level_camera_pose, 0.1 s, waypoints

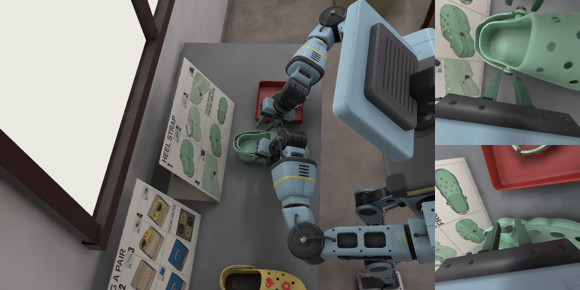R 2 1266 831, -51 86 -4, 86 50 -11, 31. L -16 1266 695, -46 86 20, 85 49 -16, 30. Base. Camera 1341, -11 85 51, 99 13 0
R500817458449586496586550489031 L496817424454586520585549484030 B500500500

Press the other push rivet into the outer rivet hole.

R505805467450584478587550494051 L498805416456586526582550473052
